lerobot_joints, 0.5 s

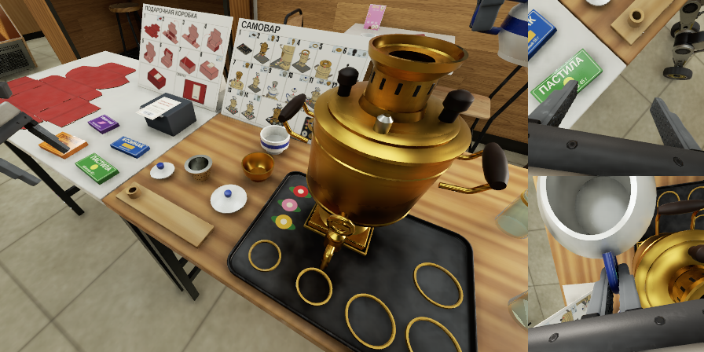R joints 133 32 -118 63 -65 112 138, 490 -298 364, -8 -17 -98, -91 41 0, 9. L joints 84 59 -88 43 -62 95 -106, 488 468 101, 0 -49 -87, -100 -1 1, 92. Torso joints 346. Base. Head 0 46. Camera 121 0 440, 69 0 -72, 0 -100 0
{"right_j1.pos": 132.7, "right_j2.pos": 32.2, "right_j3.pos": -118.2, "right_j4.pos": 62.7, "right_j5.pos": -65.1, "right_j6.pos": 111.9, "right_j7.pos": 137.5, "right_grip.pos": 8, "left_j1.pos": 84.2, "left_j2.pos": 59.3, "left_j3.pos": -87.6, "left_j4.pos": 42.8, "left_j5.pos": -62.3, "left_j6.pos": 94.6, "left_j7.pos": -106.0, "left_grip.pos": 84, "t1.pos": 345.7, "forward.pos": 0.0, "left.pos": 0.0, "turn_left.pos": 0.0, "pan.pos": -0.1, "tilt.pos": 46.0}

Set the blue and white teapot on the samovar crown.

{"right_j1.pos": 138.4, "right_j2.pos": 11.5, "right_j3.pos": -123.0, "right_j4.pos": 51.0, "right_j5.pos": -48.1, "right_j6.pos": 115.5, "right_j7.pos": 147.5, "right_grip.pos": 0, "left_j1.pos": 84.2, "left_j2.pos": 59.4, "left_j3.pos": -87.6, "left_j4.pos": 42.9, "left_j5.pos": -62.2, "left_j6.pos": 94.6, "left_j7.pos": -106.0, "left_grip.pos": 83, "t1.pos": 345.7, "forward.pos": 0.0, "left.pos": 0.0, "turn_left.pos": 0.0, "pan.pos": -0.1, "tilt.pos": 46.0}
